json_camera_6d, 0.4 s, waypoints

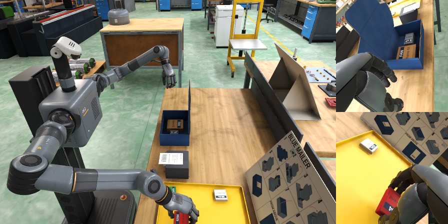R 51 390 843, 4 85 53, 100 -1 -6, 52, tips 17 12 123, 27 81 124, 6 81 124, -15 79 121. L -9 -184 1514, -9 84 54, -54 -49 68, 34, tips 17 -22 124, 26 -72 125, 6 -72 125, -15 -73 121. Base. Camera 843, -4 -85 -53
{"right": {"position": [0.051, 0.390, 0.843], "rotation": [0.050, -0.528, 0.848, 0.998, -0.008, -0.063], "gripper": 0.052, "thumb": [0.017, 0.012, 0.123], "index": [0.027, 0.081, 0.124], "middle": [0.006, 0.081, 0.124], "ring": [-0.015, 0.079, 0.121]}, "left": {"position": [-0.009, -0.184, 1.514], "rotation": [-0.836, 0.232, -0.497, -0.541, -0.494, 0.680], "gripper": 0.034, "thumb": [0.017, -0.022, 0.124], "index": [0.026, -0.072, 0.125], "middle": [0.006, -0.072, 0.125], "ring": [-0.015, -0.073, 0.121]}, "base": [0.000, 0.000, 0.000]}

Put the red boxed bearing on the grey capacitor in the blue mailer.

{"right": {"position": [0.043, 0.312, 0.840], "rotation": [0.049, -0.528, 0.848, 0.998, -0.006, -0.062], "gripper": 0.036, "thumb": [0.017, 0.028, 0.122], "index": [0.026, 0.069, 0.123], "middle": [0.006, 0.073, 0.123], "ring": [-0.016, 0.077, 0.121]}, "left": {"position": [-0.010, -0.184, 1.514], "rotation": [-0.836, 0.232, -0.497, -0.541, -0.494, 0.681], "gripper": 0.034, "thumb": [0.017, -0.021, 0.124], "index": [0.026, -0.072, 0.125], "middle": [0.006, -0.073, 0.125], "ring": [-0.015, -0.073, 0.121]}, "base": [0.000, 0.000, 0.000]}
